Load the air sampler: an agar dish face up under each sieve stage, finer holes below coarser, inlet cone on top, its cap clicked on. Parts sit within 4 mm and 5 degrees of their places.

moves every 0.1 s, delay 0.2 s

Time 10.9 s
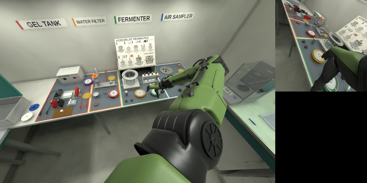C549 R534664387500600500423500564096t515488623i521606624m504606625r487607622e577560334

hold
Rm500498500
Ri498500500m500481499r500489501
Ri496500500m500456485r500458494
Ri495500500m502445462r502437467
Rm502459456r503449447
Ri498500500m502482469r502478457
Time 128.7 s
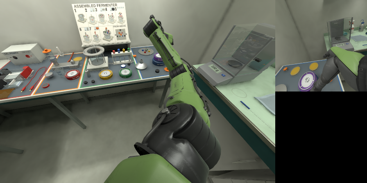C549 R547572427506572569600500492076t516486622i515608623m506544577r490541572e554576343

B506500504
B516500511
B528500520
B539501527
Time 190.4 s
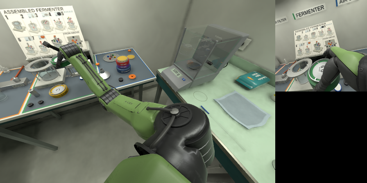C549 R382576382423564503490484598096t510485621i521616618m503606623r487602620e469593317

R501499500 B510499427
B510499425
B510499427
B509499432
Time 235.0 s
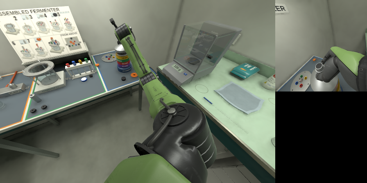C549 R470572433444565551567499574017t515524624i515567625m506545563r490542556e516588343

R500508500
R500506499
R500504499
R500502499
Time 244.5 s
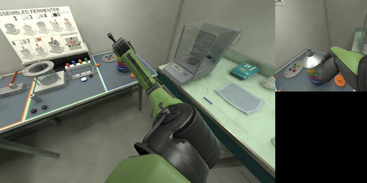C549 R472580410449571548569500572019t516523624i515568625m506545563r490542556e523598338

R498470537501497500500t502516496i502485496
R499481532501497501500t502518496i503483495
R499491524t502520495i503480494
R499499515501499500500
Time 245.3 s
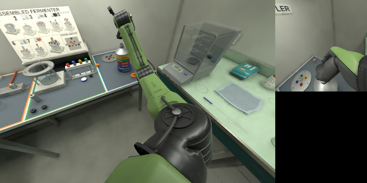C549 R471562433446571545564500577018t516524624i515568625m506545562r490543556e511579346

hold
R499509500
R498517501
R498520501500501500500
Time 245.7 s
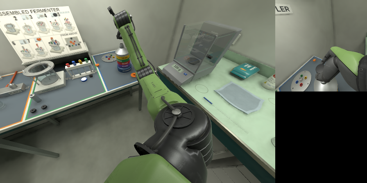C549 R471562433446571546564500576019t516523624i515568625m506545562r490543556e511580346

R499517500
R500514499
R500511500
R500508500
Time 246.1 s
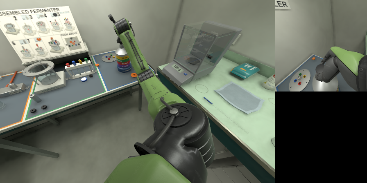C549 R470570433446571546565500576019t516523624i515568625m506545562r490543556e513584345

R500508500
R500506500500500500500
R500504499
R500502499
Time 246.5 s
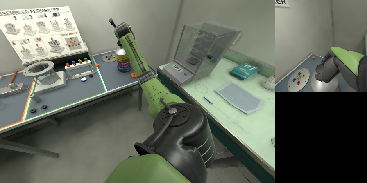C549 R470574433447571546566500576019t516523624i515568625m506545562r490543556e514586344

hold
Rt500512498i502489497
Rt500514497i502487496
Rt500511498i501489498
Rt500504499i500497499
Rt500499500i500501500
Rt500497500i500502500
Rt500496500i500503500
Rt500496500i500504500
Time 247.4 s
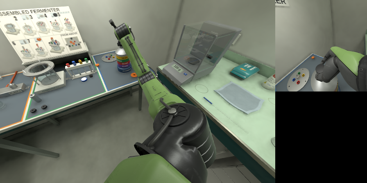C549 R470574433447571547566500575020t516522624i515569625m506545562r490543556e514587344

Rt500489500i500513500m500499505r500498504
Rt499482500i500520500m500499506r500499505
Rt499476500i500525500m500501507r500499505
Rt500481500i500521499m500500506r500499506
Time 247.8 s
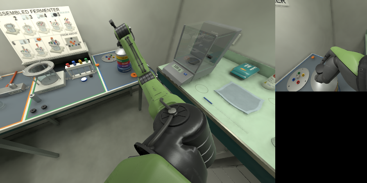C549 R470574433447571546566500575028t516516624i515575625m506544563r490543556e514587344

Rm500500505
Rt500493498i500506498m500499504r500499504
Rt500496499
R500500500
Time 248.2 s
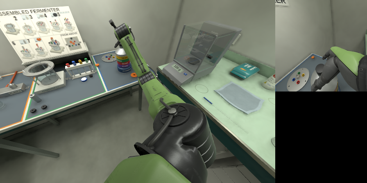C549 R470574433447571546566500575067t515492624i515603625m506544572r490541564e514587344

hold
hold
R500490500500499499500
R500480499500497496500
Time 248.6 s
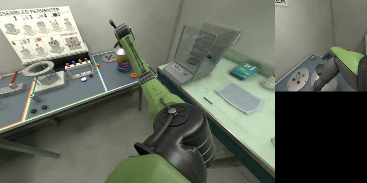C549 R470574433447571546566500575070t515488623i515601625m506544574r490540566e514587344

R500477499500494493500
R500481498500491489500
R500486498501490487500
R500490499501489486500
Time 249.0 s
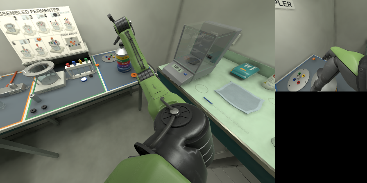C549 R470567433449575543561495579070t515488623i515601625m506544574r490540566e512583345

R500492499502488485500
R499493500503488485500
R499493500504488485500
R500493501504489486500
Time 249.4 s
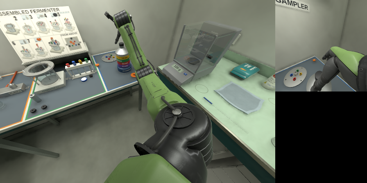C549 R471564432460583537544482588070t515488623i515601625m506544574r490540566e510579346

R500494501503491488500
R500496501503493491500
R499497500502496495500
hold
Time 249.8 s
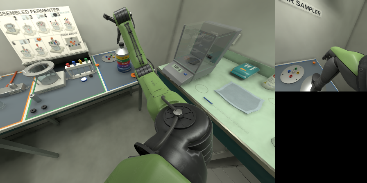C549 R471561432470588536526471592070t515488623i515601625m506544574r490540566e510577347

hold
R500500500
hold
Rt517511503i502511496m500500505r500500501
Rt546537497i505522490m498511532r500499516
Rt558567480i509534480m497553551r497525548
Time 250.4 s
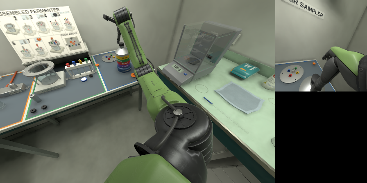C549 R471561432472589537523469592069t516488623i515601625m506544574r490540566e509577347

Rt539586460i509532477m498597529r493577547
Rt499581454i507524479m500597494r493598517
Ri504511489r496575487
Rt482522488i501503497m501512492r499532482
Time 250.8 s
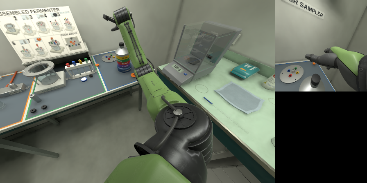C549 R471561432472589537524469592045t581566596i524636606m503616625r485588622e510577347

Rt494503500i497491509m500494505r500510491
Rt495488509i491460526m499456520r501481512
Rt488474512i491428527m500413501r503434515
Rt477461507i495421514m502409465r506405483
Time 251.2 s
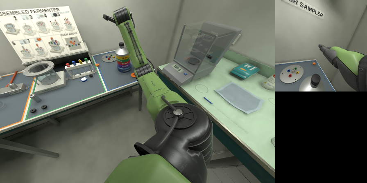C549 R471561432472589537524469592025t560600578i524636605m504643612r483640602e509577347

Rt468456495i499449502m503442453r506426450
Rt475468493m502482468
Rt486483497i500496499
Rt494495498i500496499m500499494r501500494
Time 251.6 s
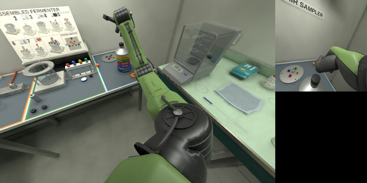C549 R471561432472589537524469592000t532556585i517554626m506545583r489541579e510577347

R500501500t498498499m500500495
R500508500i500496499r500500499
R500516500500501500500t499498499
R500519500t498499499
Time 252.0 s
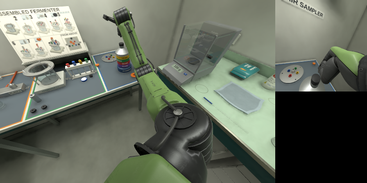C549 R471561432472589537524469592000t523545582i517550625m506543575r490540567e510577347

R499517500500501500500i500499500
R499514499
R500512499500501500500
R500511500
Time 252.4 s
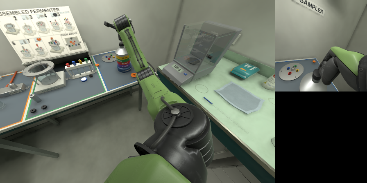C549 R471569432473589537525469592000t521544581i517548625m506544574r490540566e511582346

R500512500
R500518500499501500500
R500523502i500501500
R499527503
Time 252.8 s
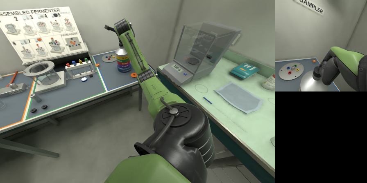C549 R471571433472588539526467591000t521544580i517549625m506544574r490540566e513584346

R499530504i500498500
R500530505
R500530506i500496499
R499506508499500500500i500495498
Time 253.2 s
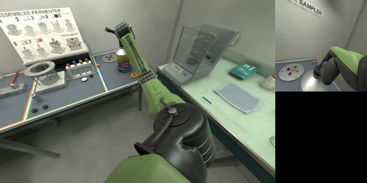C549 R471571433471586542526465590000t521544580i517552626m506544574r490540566e514586347

hold
Ri500494498
Ri500499500
hold
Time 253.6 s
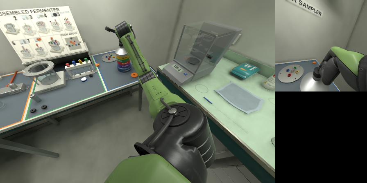C549 R471571432471585543527464590000t521544580i518545624m506544574r490540566e515586344

R499506502i500498499
R499505502
R499504501
R499503501
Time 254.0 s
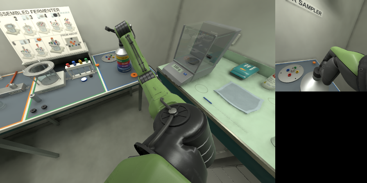C549 R471571433471586542527465590000t521544580i517547624m506544574r490540566e514586345

Ri500499500
R500500500
R501492497498502502500i500498499
R503483494498504505500i500498499
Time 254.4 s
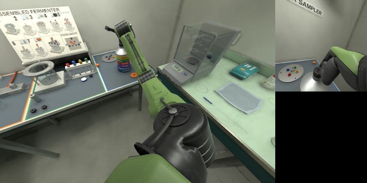C549 R471571432471586542527465590000t521544580i517547624m506544574r490540566e514586345

R506478488497507508500i500501500
R508480483496510511500i500501501
R509484481496512513500
R509488480496513513500
